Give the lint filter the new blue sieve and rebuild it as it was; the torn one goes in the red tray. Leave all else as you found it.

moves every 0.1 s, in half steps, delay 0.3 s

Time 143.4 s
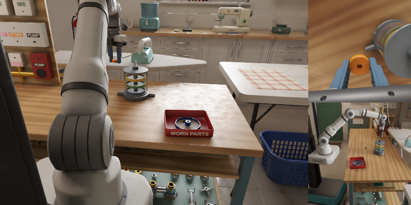C525 R456566502500600500591500459034e460495410

R560510473500498500500
R531514486
hold
hold
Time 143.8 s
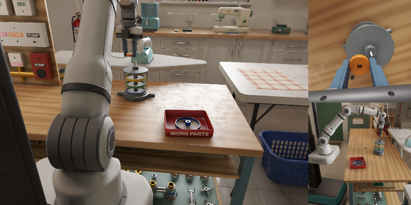C525 R474559493500600500593500463034e468487401

hold
R500500500
R500506500
R500514500
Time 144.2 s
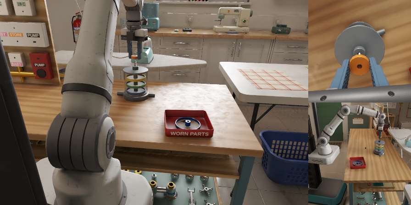C525 R478560491500600500593500463034e470486400

R500524500
R500530500
R499532498
R500526500
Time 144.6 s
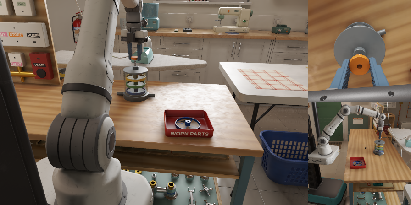C525 R478562492500600500593500463034e470486400

R500516500
R500508500
R499504498
hold
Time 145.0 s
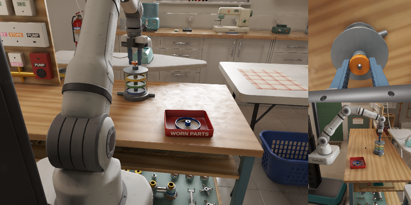C525 R478568492500600500593500463034e470487401

hold
R499504498500546500500
R499504498500590500500
R499504498500616500500
R499504498500618500500
R501504497500618500500
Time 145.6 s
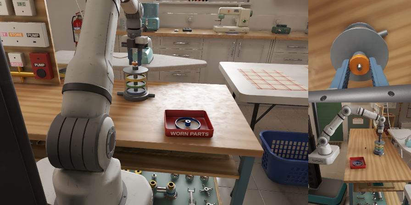C525 R478568492500600500584500446034e470487401

R501504497498618501500
R501504497499620503500
R501504497501620502500
R501504497501618502500
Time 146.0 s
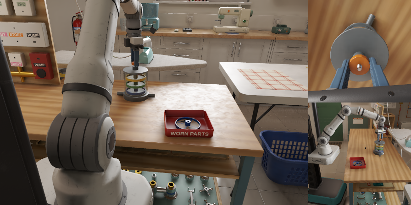C525 R478568492500600500529500404034e470487401

R500504496500618500500
R500504496500620500500
R500504496501620502500
R500504496499618503500
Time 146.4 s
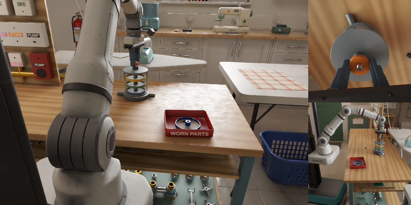C525 R478568492500600500450500414034e470487402

R500504496499618503500
R499504494499620503500
R499504494499620503500
R497504495499618503500
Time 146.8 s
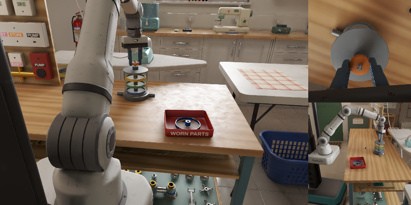C525 R478568492500600501402500478034e470487402

R498504496499618503500
R497504495499618503500
R495502496501620502500
R495502496501620502500
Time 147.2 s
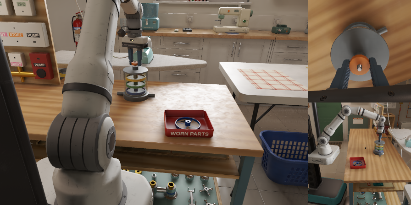C525 R479568492501600500417501556034e470487402

R496502497502618504500
R496504497502618504500
R496502497503618501500
R497502499503618501500
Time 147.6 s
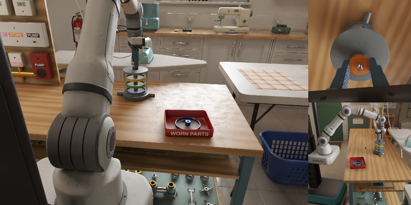C525 R479568492501600499495501600034e470488402

R497502499501618502500
R497502499503620501500
R497502499502612499500
R498502501500574500500
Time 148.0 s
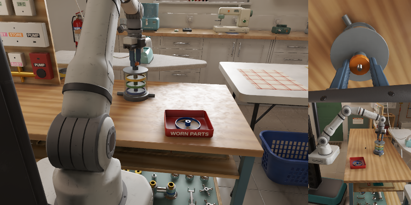C525 R479568492500600499561500579034e470488402

R498502501500532500500
hold
hold
R498502501500500500510
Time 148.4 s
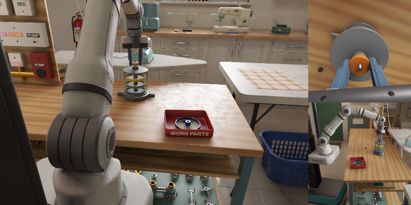C525 R478568492500600500598500520034e470487402

R498502501500500500508
hold
hold
R502498499500492500500
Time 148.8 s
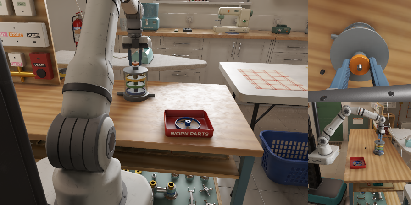C525 R478568492500600500599500517038e470488402

R500500500500454500500
R500500500500412500500
R500500500500388500500
R500498500500384500500
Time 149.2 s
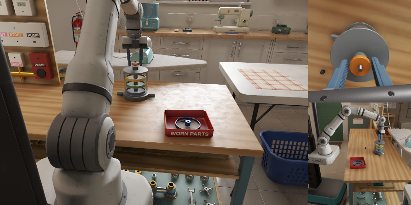C525 R478569492500600500598500521042e470488402

R500498500500382500500
R500498500500382500500
R500500500500382500500
R500500500500382500500
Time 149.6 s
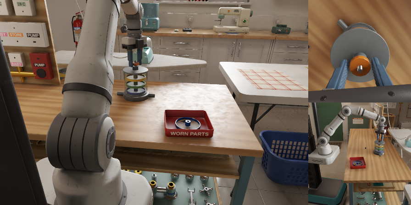C525 R478569492500600500556500583042e470488402

R499500498500382500500
R499500498500382500500
R500500500500384500500
R500500500499384498500
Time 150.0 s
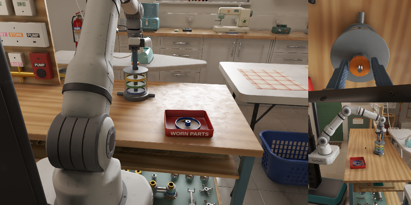C525 R478569492500600500487500599042e470488402

R502500499501382497500
R500498500500382500500
R500498500500382500500
R500500500500382500500
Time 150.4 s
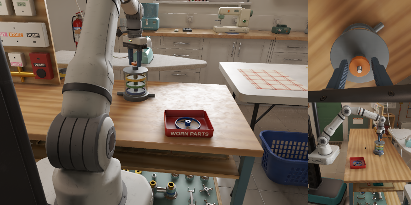C525 R478569492500600500419500558042e470488402

R499500498499382498500
R502498499499382498500
R500500500500382500500
R500500500500384500500
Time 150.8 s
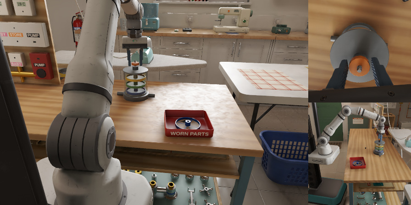C525 R478569492500600500402500480042e470487402

R500498500500384500500
R500500500500382500500
R500500500500382500500
R500500500502382499500
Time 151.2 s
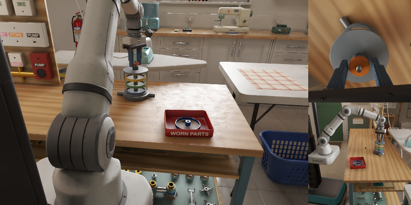C525 R478569492500600500448500415042e470487402

R500498500502382499500
R500498500499382498500
R499498498499382498500
R500500500500390500500
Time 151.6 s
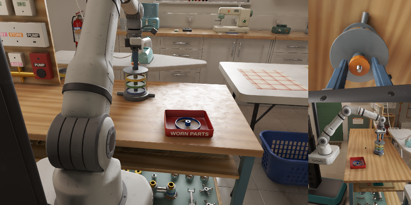C525 R478569492500600500527500404042e470488402

R500500500500428500500
R500500500500470500500
hold
R500498500500500500460
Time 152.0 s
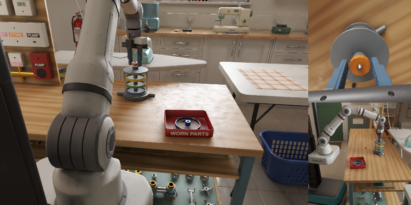C525 R478568492500600500588500453042e470487402

R502500499500502500460
R500500500500500500460
R499500498500500500461
R500498500
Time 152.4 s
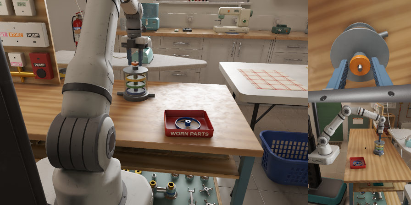C525 R478568492500600500594500466042e470488402

hold
R500498500500508500500
R500498500500546500500
R500498500500588500500
R500498500501612502500
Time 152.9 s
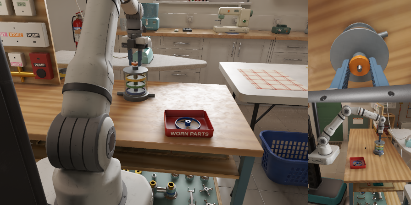C525 R478569492500600500594500465034e470488402

R500498500503618501500
R500498500500618500500
R500498500501618502500
R499498498503618501500
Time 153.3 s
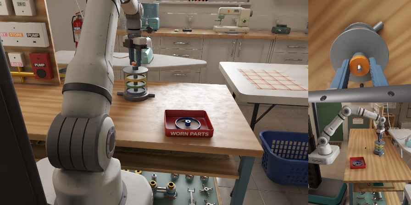C525 R478569492500600500566500425034e470488402

R499498498501618502500
R499498498501618502500
R499498498502618499500
R499498498500618500500
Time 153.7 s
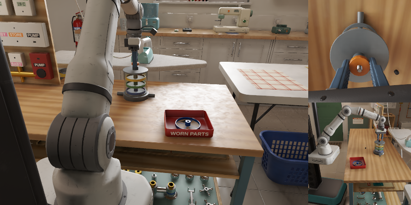C525 R478569492500600500489500401034e470488402

R499498498503618501500
R499498498502618499500
R499498498500618500500
R499498498500618500500
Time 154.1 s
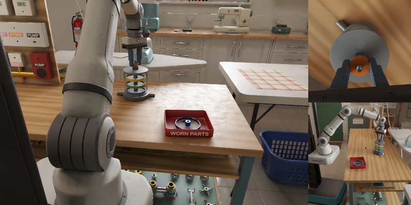C525 R478569492500600499420500440034e470488402

R499498498500618500500
R499498498501618502500
R499498498501618502500
R499498498501618502500
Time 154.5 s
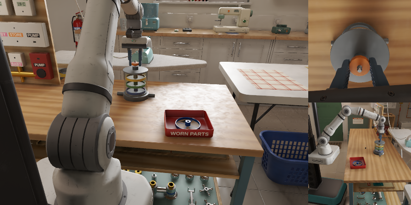C525 R478569492500600500402500518034e470488402

R499498498501618502500
R499498498501618502500
R499498498501618502500
R499498498503618501500
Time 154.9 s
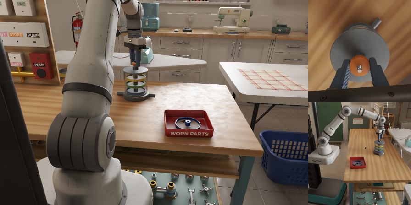C525 R479569492500600500456500590034e470488402

R499498498503618501500
R499498498503618501500
R499498498503618501500
R499498498503618501500
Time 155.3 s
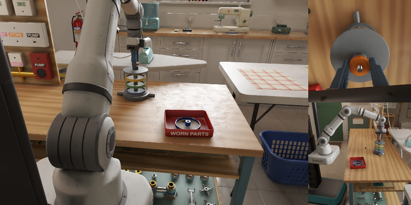C525 R479569492500600499526501597034e470488402

R499498498502610499500
R499498498500572500500
R500498500500530500500
hold
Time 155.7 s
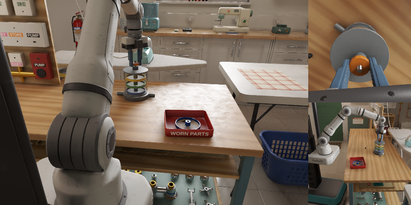C525 R478569492500600500588500547034e470488402

hold
R500498500500500500510
R500498500500500500508
hold
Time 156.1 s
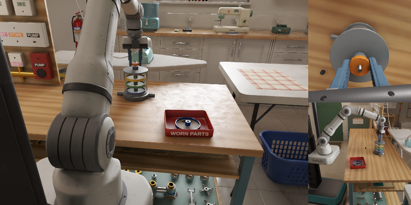C525 R478569492500600500599500517034e470488402

hold
R499500498500492500500
R499500498500454500500
R500500500500412500500
R500500500500388500500
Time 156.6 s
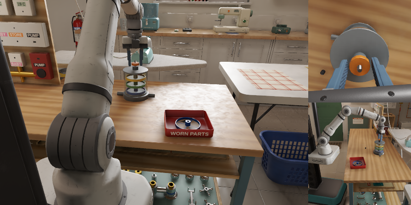C525 R478569492500600500599500517042e470488402

R500500500500384500500
R500500500502382499500
R500500500502382499500
R499500498499382498500
